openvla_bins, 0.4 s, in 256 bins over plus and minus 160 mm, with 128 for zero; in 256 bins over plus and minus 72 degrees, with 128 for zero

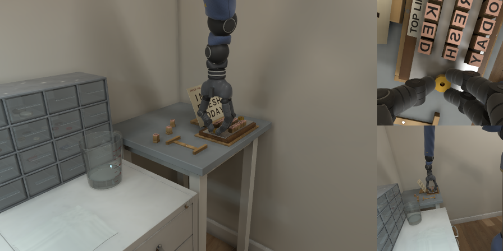R 97 6 984, 2 93 36, 88 16 -45, 12, tips 0 -18 176, 15 17 178, -15 16 177. Base. Camera 409, -1 -93 -36

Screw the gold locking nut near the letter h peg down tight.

129 128 129 129 201 157 0 128 128 128 128 128 128 128 128 128 128 128 128
